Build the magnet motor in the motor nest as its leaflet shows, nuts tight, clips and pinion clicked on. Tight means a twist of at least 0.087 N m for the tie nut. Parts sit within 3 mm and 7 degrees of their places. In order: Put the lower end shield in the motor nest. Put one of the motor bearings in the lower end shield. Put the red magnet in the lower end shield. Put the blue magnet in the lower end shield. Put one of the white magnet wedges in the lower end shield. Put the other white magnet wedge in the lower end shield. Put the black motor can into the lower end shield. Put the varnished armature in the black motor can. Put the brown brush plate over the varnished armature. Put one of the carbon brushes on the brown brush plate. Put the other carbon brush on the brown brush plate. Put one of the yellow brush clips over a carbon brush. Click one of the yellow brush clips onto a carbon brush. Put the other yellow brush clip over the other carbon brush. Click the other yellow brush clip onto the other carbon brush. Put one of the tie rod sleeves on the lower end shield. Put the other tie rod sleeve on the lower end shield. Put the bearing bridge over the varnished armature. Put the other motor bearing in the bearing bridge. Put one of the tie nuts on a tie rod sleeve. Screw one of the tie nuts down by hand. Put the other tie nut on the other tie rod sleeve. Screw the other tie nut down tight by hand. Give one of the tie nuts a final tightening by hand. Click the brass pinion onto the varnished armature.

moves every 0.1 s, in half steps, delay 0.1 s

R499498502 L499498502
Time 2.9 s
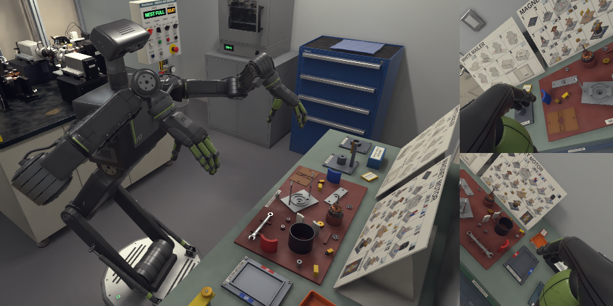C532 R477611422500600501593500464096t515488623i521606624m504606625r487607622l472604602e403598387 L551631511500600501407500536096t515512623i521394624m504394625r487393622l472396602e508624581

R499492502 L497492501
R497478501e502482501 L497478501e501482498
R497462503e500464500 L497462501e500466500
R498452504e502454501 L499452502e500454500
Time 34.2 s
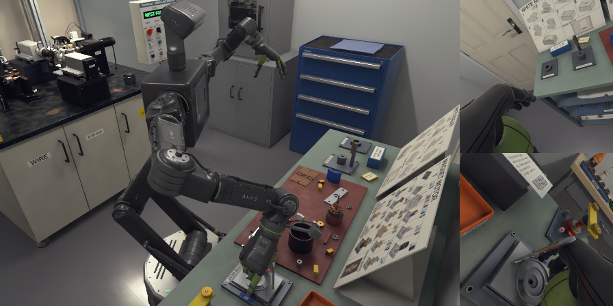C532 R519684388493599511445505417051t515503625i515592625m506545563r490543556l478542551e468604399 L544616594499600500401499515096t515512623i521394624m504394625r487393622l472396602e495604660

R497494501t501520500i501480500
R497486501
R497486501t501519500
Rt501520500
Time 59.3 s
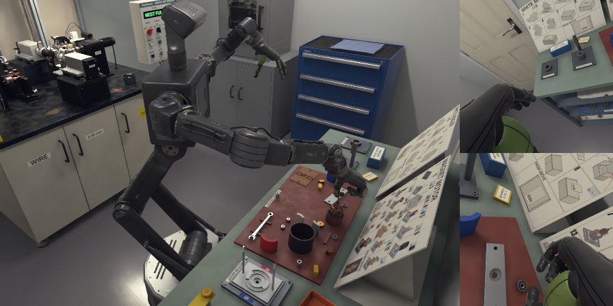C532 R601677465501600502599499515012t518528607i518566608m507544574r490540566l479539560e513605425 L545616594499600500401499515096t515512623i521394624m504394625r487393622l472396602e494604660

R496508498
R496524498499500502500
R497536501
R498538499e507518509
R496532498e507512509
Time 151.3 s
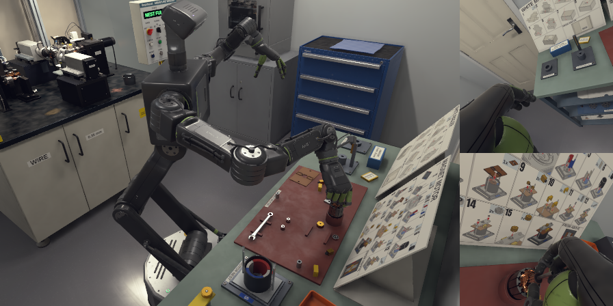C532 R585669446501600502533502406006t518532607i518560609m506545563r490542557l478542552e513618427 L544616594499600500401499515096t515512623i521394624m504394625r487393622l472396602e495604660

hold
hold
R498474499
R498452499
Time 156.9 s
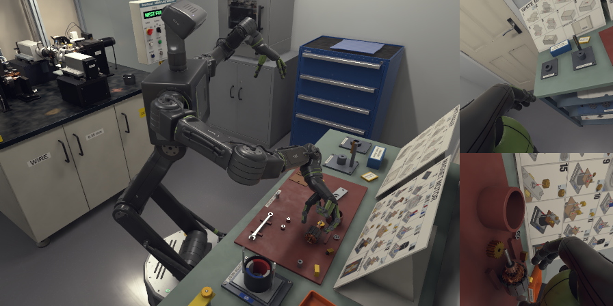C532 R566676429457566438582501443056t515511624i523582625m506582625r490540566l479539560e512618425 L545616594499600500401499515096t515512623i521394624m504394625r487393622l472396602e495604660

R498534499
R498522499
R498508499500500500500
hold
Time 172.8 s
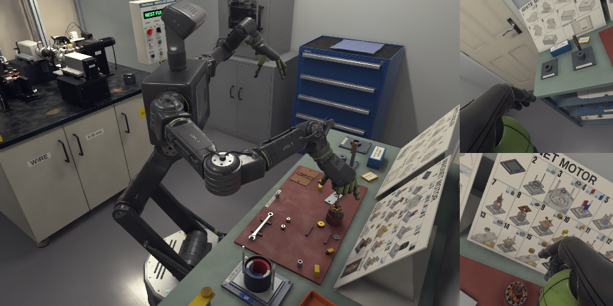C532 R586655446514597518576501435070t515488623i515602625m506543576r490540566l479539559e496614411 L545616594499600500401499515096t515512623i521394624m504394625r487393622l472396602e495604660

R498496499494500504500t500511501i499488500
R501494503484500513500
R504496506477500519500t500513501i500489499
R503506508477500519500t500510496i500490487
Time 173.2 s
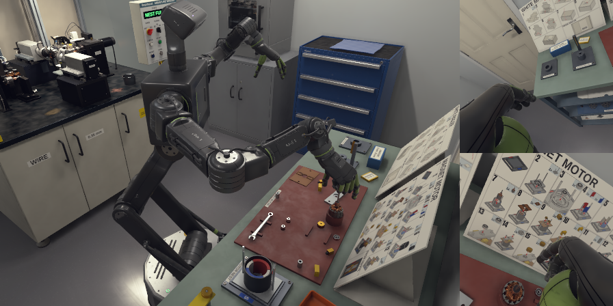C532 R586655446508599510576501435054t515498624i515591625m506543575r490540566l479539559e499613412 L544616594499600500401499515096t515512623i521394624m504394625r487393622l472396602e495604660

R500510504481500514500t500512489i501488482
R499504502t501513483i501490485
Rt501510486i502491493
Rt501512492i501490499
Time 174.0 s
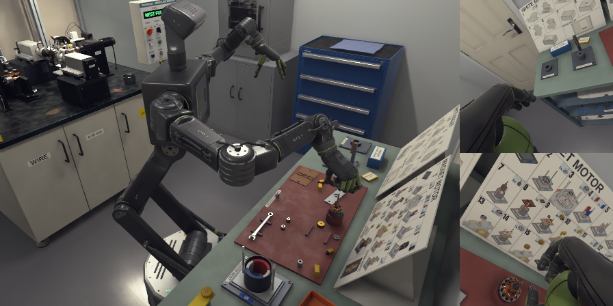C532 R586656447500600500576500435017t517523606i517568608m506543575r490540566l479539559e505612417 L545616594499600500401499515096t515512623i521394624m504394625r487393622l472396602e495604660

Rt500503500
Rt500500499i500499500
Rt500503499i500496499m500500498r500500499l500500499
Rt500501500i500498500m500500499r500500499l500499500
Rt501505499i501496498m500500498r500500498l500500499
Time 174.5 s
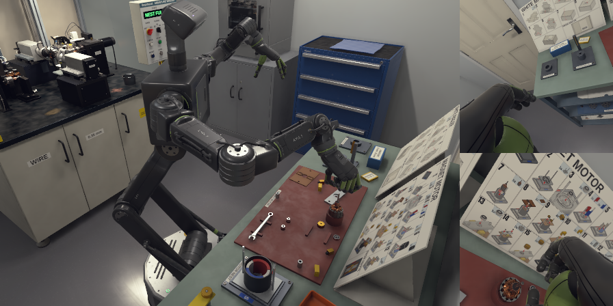C532 R586656447500600500576500435014t517525606i518565607m506543573r490540566l479539559e505612417 L545616594499600500401499515096t515512623i521394624m504394625r487393622l472396602e495604660

Rt501501501i500502501m500500501r500500501l500500501
hold
Rt500499501i499503501
hold
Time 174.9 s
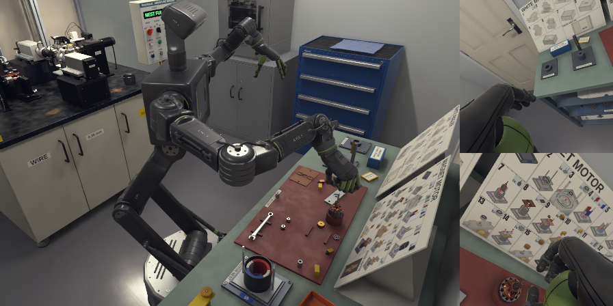C532 R586656447500600500576500435013t518527607i518566608m506543574r490540566l479539560e505612417 L545616594499600500401499515096t515512623i521394624m504394625r487393622l472396602e495604660

R495484496
R490458492
R485430485
R481410479
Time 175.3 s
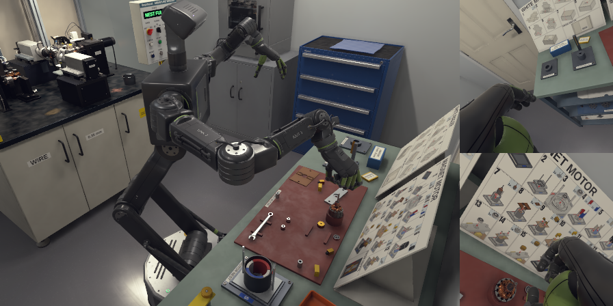C532 R585651445500600500576500435013t518527607i517567608m506543574r490540566l479539560e504610417 L545616594499600500401499515096t515512623i521394624m504394625r487393622l472396602e495604660

R479414478e484462487
R482434482e487468490
R486460486
R494482493
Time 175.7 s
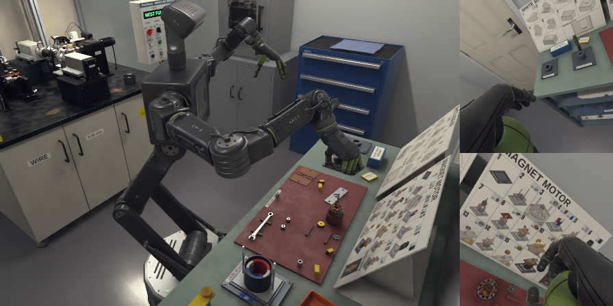C532 R582635441500600500576499435013t518527607i517567608m506543574r490540566l479539560e501603414 L544616594499600500401499515096t515512623i521394624m504394625r487393622l472396602e494604660

hold
hold
hold
R502520505
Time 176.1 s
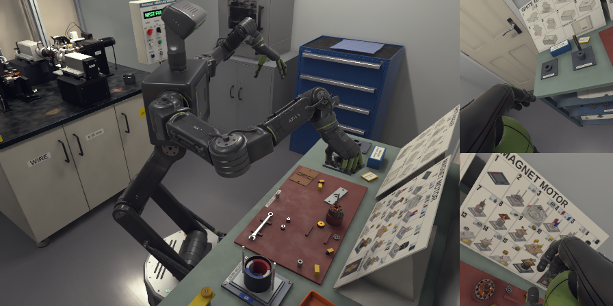C532 R581634441500600500576500435013t518527607i517567608m506543574r490540566l479539560e501602414 L545616594499600500401499515096t515512623i521394624m504394625r487393622l472396602e495604660

R510544513
R516572520503500499500
R518584520
R512580518503500499500e512534512
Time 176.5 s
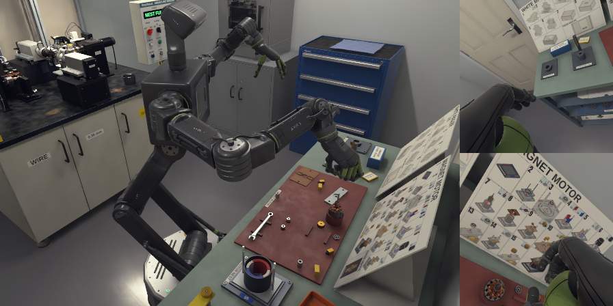C532 R584645444500600501576500435013t518527607i517567608m506543574r490540566l479539560e503606415 L545616594499600500401499515096t515512623i521394624m504394625r487393622l472396602e495604660

R508562512e506524507
R502532505e503510503
R497510501
hold
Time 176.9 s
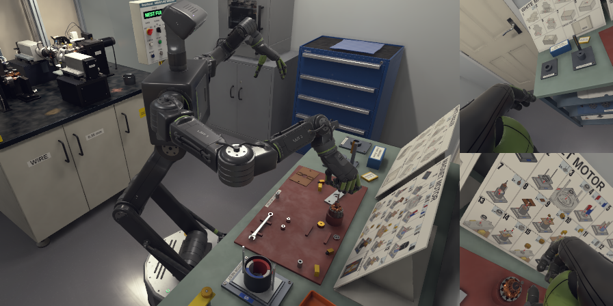C532 R586657446500600502576501435013t518527607i517567608m506543574r490540566l479539560e504612417 L545616594499600500401499515096t515512623i521394624m504394625r487393622l472396602e495604660

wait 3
R498496499
R499496497
hold
hold
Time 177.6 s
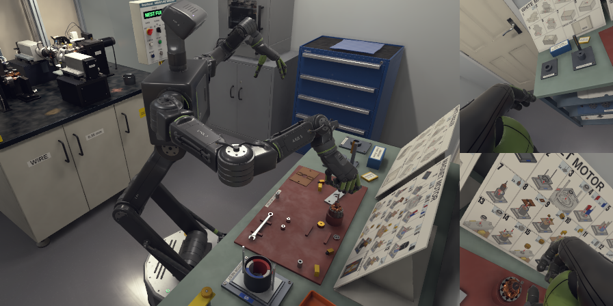C532 R586657446500600502576501435013t518527607i517567608m506543574r490540566l479539560e504612417 L545616594499600500401499515096t515512623i521394624m504394625r487393622l472396602e495604660

hold
R497516501499500497500
R497536503497500497500
R495550502
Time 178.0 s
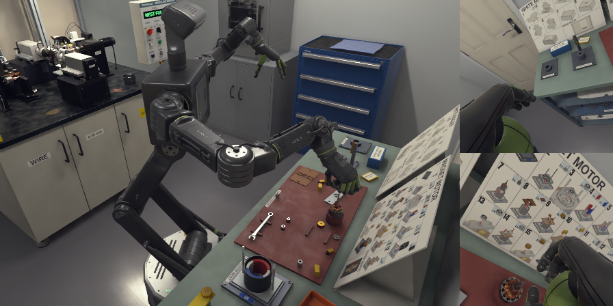C532 R586659446501600501576500435013t518527607i517567608m506543574r490540566l479539560e504612417 L545616594499600500401499515096t515512623i521394624m504394625r487393622l472396602e495604660

R497554501
R498550499
R498542499
R498528499
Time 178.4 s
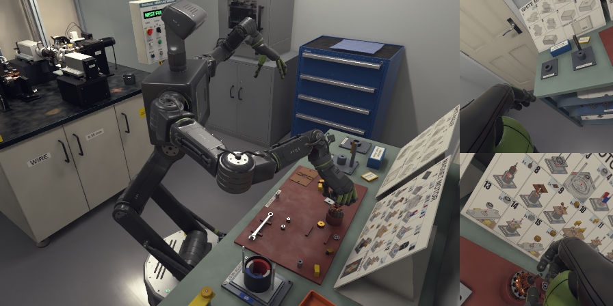C532 R586670447502600500576499435013t518527607i517567608m506543574r490540566l479539560e504617417 L545616594499600500401499515096t515512623i521394624m504394625r487393622l472396602e495604660

R496518498
R496508498
hold
hold
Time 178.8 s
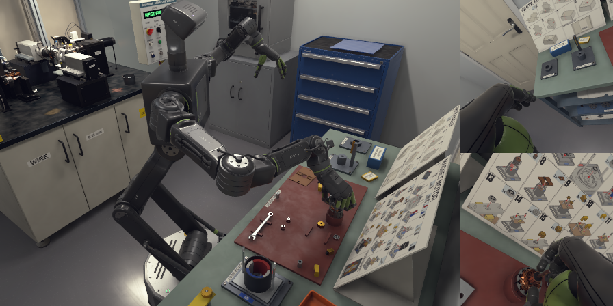C532 R586674446502600500576499435013t518527607i517567608m506543574r490540566l479539560e504620418 L545616594499600500401499515096t515512623i521394624m504394625r487393622l472396602e495604660

Rt500505500i501495500
hold
Ri501495500
Rt500502500i500495500
Ri500495500
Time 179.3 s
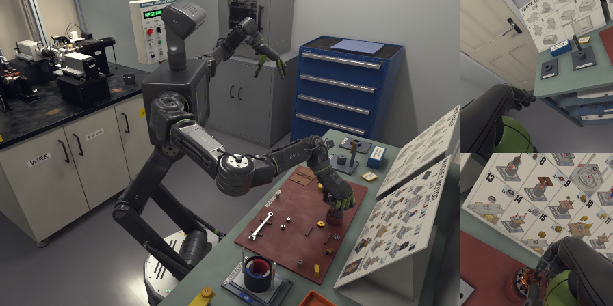C532 R586674446502600500576499435006t518531607i518562608m506543574r490540566l479539560e504620418 L545616594499600500401499515096t515512623i521394624m504394625r487393622l472396602e495604660

Rt500500498i500497498r500500499l500500499
Rt500501498m500500499r500500498l500500498
Rt501504498i501495498m500501498
Rt501505499m500500498r500501498l501500498
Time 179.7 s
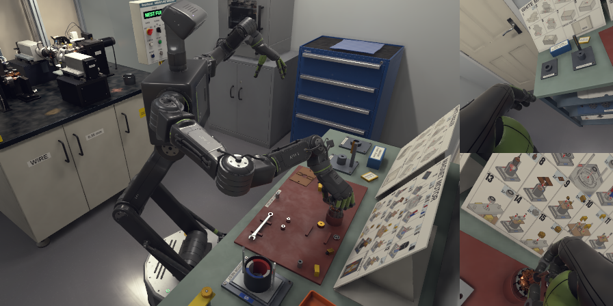C532 R586674446502600500576499435006t517531606i518561607m506543573r490540565l478539559e504620418 L545616594499600500401499515096t515512623i521394624m504394625r487393622l472396602e495604660

Ri501494498m500500498r500501498
Rt501505498m500500498
Rt500506497i501493497r500500498l500501499
Rt501507497m500500498l500501499
R498498499i502492496
R498494499
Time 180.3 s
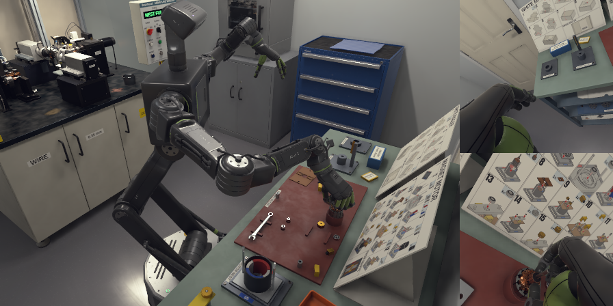C532 R586674446502600500576499435005t517532607i518560608m506544570r490541562l479540556e504620418 L545616594499600500401499515096t515512623i521394624m504394625r487393622l472396602e495604660

R498488499t501508496i502490495m500500499r500501499l500500499
R500478500t501510495i502489494m500501498r500501498l500500498
R499468502499500497500t501511494
R497470501t501512494i502488493m500500498r500500498e503482499
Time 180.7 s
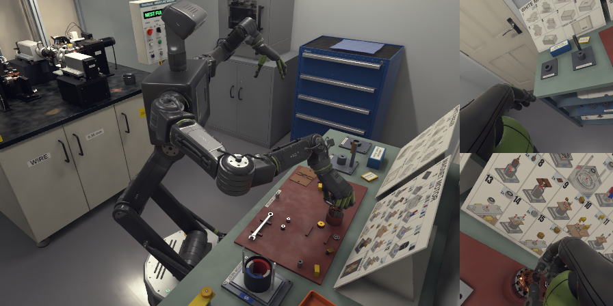C532 R586672446502600500576499435005t518532607i519560609m506544568r490541561l479540555e504619417 L545616594499600500401499515096t515512623i521394624m504394625r487393622l472396602e495604660

R496480498i501487493l500501499
Rt501513493
Rt501514493i501486492
Rt502514492
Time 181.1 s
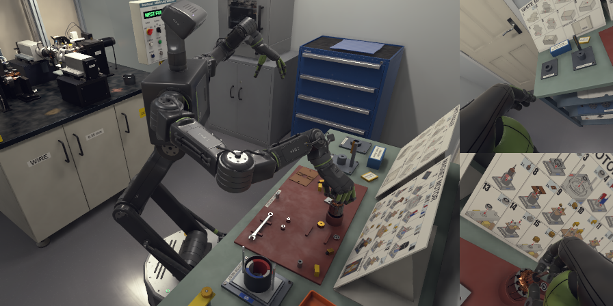C532 R586668446502600500576498435005t517532607i518560609m506544566r490541559l478541554e504617417 L545616594499600500401499515096t515512623i521394624m504394625r487393622l472396602e494604660

R498486499t502515492i503486491
R497466501
R494446498t502516491i503485490
R490434494500502500500t502517490i503484489
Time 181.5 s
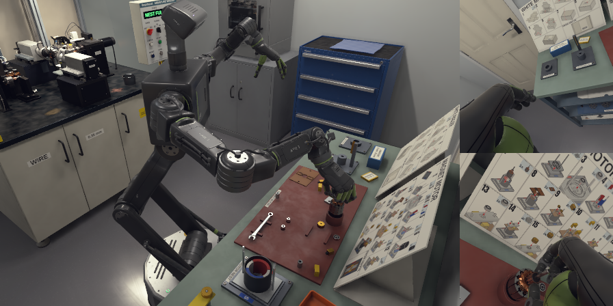C532 R586666446502600500576498435005t517532607i519560609m506544566r490541559l478541554e504616417 L545616594499600500401499515096t515512623i521394624m504394625r487393622l472396602e494604660

R477436482502504501500
R462446467502508501500t503518489i502483488m500501499r499501499l500500499
R448462454502510501500
R441474449501512498500t503519489i504482488
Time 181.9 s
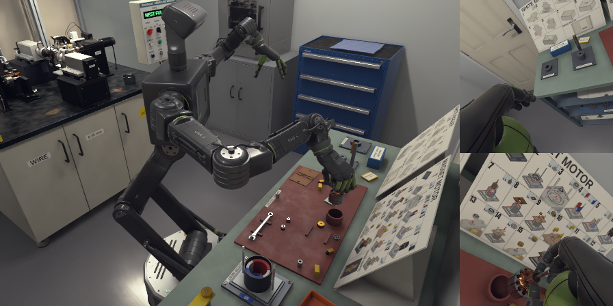C532 R582654443502600500574499433005t517532607i518560609m506544566r490542559l478541553e500611413 L545616594499600500401499515096t515512623i521394624m504394625r487393622l472396602e494604660

R437484448501512498500e440490462
R437490448502512501500t502520488i504481487m500500499r500500499e440492466
R437490448502512501500e439494470
R437490448503512499500t502521487i504480486m500500499l501500499e437494474
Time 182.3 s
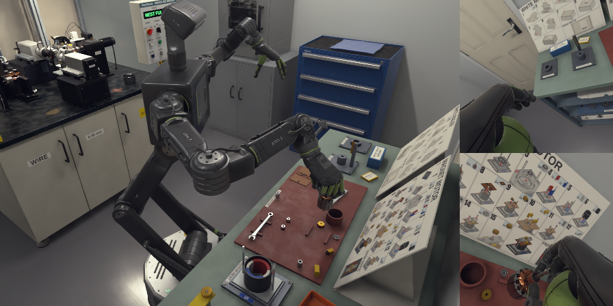C532 R569650432503600501568498426005t518532607i518560609m506545565r490542558l478541553e488609405 L544616594499600500401499515096t515512623i521394624m504394625r487393622l472396602e495604660

R437490448503512499500e433492474
R436490450503512499500t503522486i504479484m500500499r500501499
R436488450500514500500
R439488449500514500500t504523485i505478483r500501499l500501499
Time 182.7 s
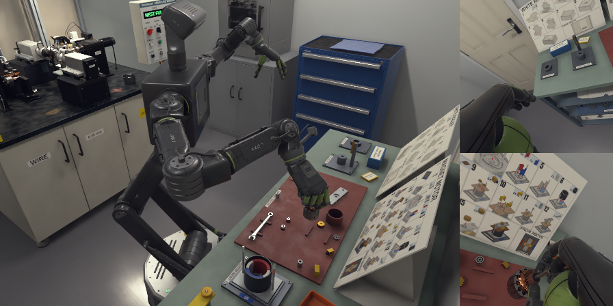C532 R556649420504600502561499421005t517532607i519560609m506545564r490542557l479541552e473608400 L544616594499600500401499515096t515512623i521394624m504394625r487393622l472396602e495604660

R439490449502512501500
R437490448503512499500
R436490450501512498500
R436490450501512498500
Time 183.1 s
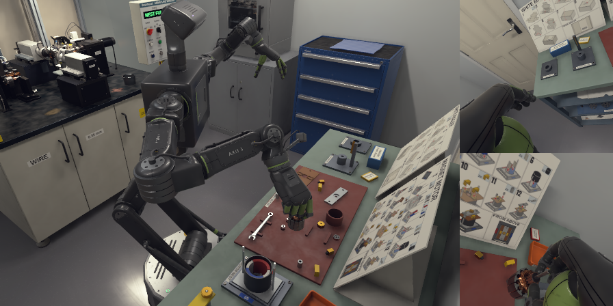C532 R543647409505600503553500415005t518532608i518560609m506545564r490543556l478542551e458607397 L545616594499600500401499515096t515512623i521394624m504394625r487393622l472396602e495604660

R438490450500512500500
R438490450500512500500
R438494450501512498500
R438500450501512498500
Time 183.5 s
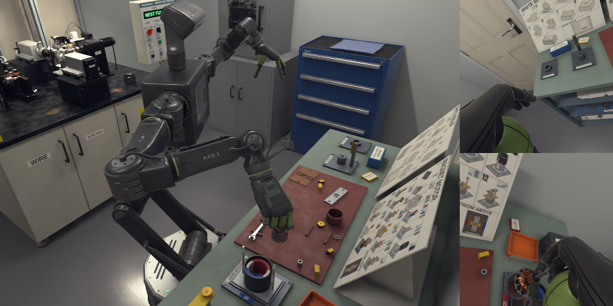C532 R530646398506600502545499411005t518532608i518560609m506545564r490543556l478542551e442605397 L544616593499600500401499515096t515512623i521394624m504394625r487393622l472396602e495604660

R445516455503512499500
R458538465502508501500
R474546478500506500500
R489542491
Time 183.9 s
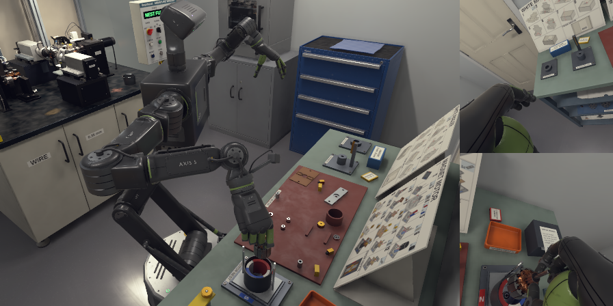C532 R518650388507600503538500407005t518532608i518560609m506545564r490543556l478542551e429603400 L544616593499600500401499515096t515512623i521394624m504394625r487393622l472396602e495604660

R498534499e498504499
R499532502e501508498
R501522503
hold
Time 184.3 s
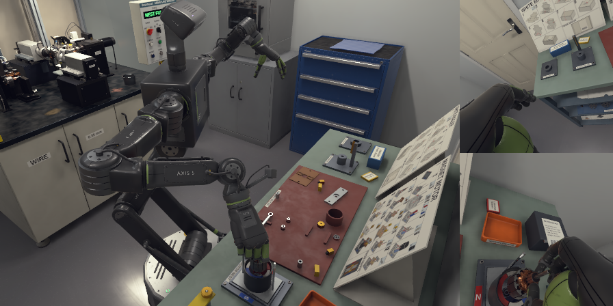C532 R517660387507600503536500407005t518532608i518560609m506545564r490543556l478542551e428604400 L544616593499600500401499515096t515512623i521394624m504394625r487393622l472396602e495604660

hold
hold
hold
hold
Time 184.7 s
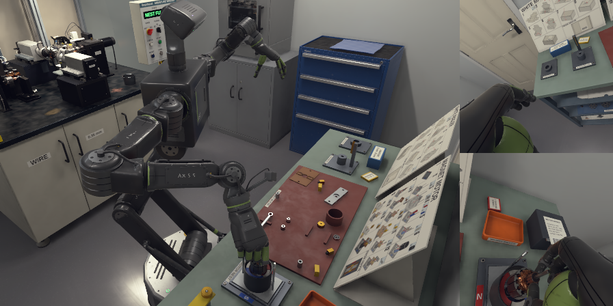C532 R517661387507600503536500407005t518532608i518560609m506545564r490543556l478542551e429604400 L544616594499600500401499515096t515512623i521394624m504394625r487393622l472396602e495604660

R498496504
hold
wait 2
R499502502
R500510500501500503500
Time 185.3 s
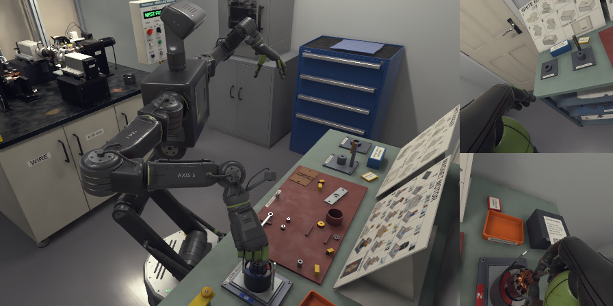C532 R517661387507600503536500407005t518532608i518560609m506545564r490543556l478542551e429604400 L544616593499600500401499515096t515512623i521394624m504394625r487393622l472396602e495604660

R502512501
R501508503
R499502502
hold
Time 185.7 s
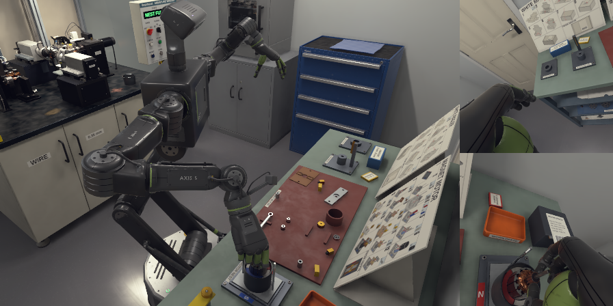C532 R517664387506600504536501407005t518532608i518560609m506545564r490543556l478542551e430604400 L544616593499600500401499515096t515512623i521394624m504394625r487393622l472396602e495604660

hold
R499508502
R499522502
R499524502t501524485m500500499r500500499
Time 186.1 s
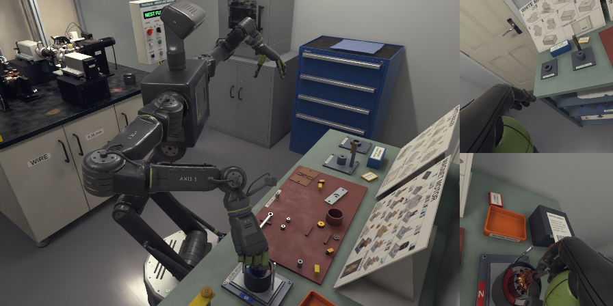C532 R517666387506600503536501407005t518532608i518560609m506545564r490543556l478542551e430604400 L544616594499600500401499515096t515512623i521394624m504394625r487393622l472396602e495604660

R499518502
R500514500
R499512502
hold
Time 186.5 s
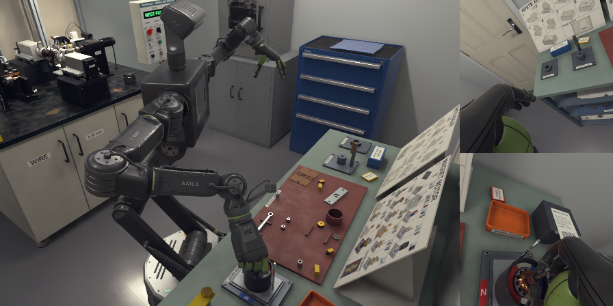C532 R517671387506600504536501407005t516532608i518560609m506545563r490543556l478542551e431604400 L544616593499600500401499515096t515512623i521394624m504394625r487393622l472396602e495604660

R499498502
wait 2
R500500500t502513493i503487492
Rt501500500i500499500
Rt500498500i499502500
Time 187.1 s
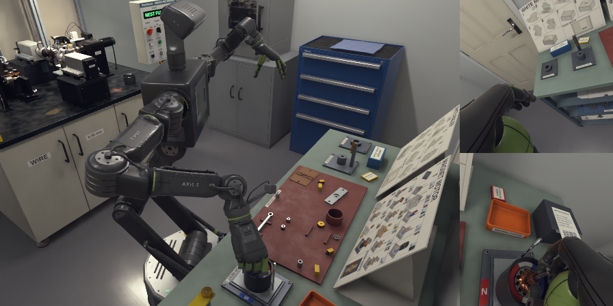C532 R517671387506600503536501407005t516532608i518560609m506545563r490543556l478542551e431604400 L544616594499600500401499515096t515512623i521394624m504394625r487393622l472396602e495604660

Rt500495501i499504500
R499498502t500494500i499508499m500499503r500499502l500499501
Rt500498499i499505499m500499506r500497503l501497503
Rr500498506l500499504
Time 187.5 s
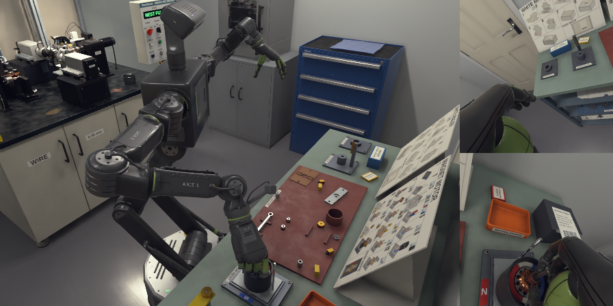C532 R517671387506600504536501407011t516528608i518564609m506544563r490543556l478542551e431604400 L544616594499600500401499515096t515512623i521394624m504394625r487393622l472396602e495604660

Rt501501499m500500506r500499504l500499503
R500490500i500499500m500500506l500501504
R500476500r500500502l501499504
R499458502r500500502l501499504
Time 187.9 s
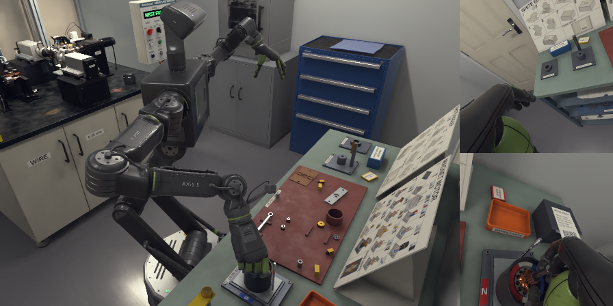C532 R517671387506600503536501407012t517528607i517566608m506543571r490540561l478540555e431604400 L544616594499600500401499515096t515512623i521394624m504394625r487393622l472396602e495604660

R499438502r500500502
R499430502r500500502
R499438502r500500502
R499458502r500500502
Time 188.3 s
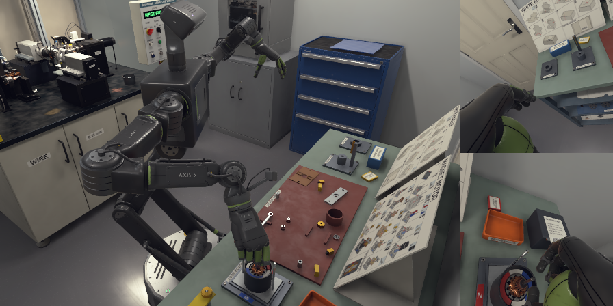C532 R517659387506600503536501407012t517528607i517566608m506543574r490540564l479539559e429604400 L544616594499600500401499515096t515512623i521394624m504394625r487393622l472396602e495604660

hold
R500496500
hold
hold
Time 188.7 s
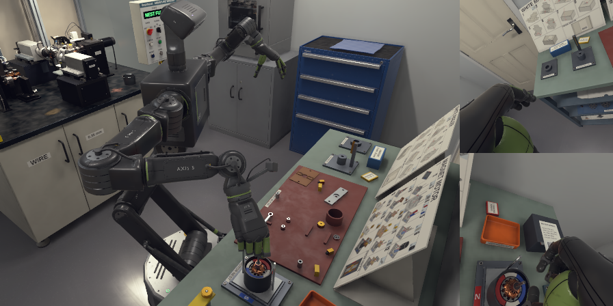C532 R517654387506600503536501407012t517528607i517566608m506543574r490540566l479539559e429604400 L544616594499600500401499515096t515512623i521394624m504394625r487393622l472396602e495604660

hold
hold
R500500500
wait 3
Rt500500501i500501502m500500501
Rt501494509i499509511m499501511
Rt500480517i501523517m498514535
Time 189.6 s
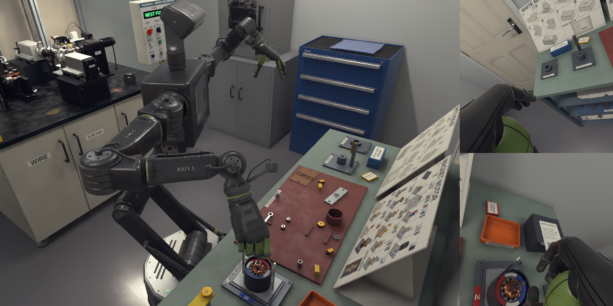C532 R517654387506600503536501407012t517528607i517567610m506543575r490540566l479539559e429603400 L544616594499600500401499515096t515512623i521394624m504394625r487393622l472396602e495604660

Rt499467515i504533513m499537547
Rt500468507i505529504m500557537
Rt498481500i506515499m502544516
Rt498491499i504505499m502527502
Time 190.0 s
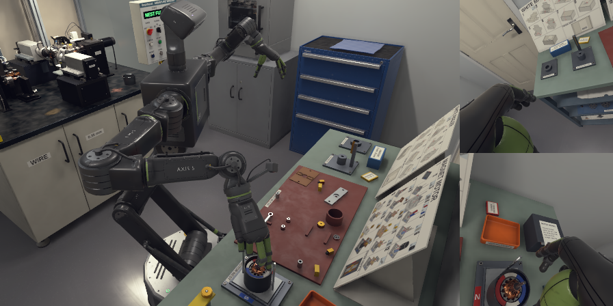C532 R517654387506600503536501407088t517493624i521604625m505588626r490540566l479539559e429603400 L544616594499600500401499515096t515512623i521394624m504394625r487393622l472396602e495604660

Rm501512499
hold
hold
hold
hold
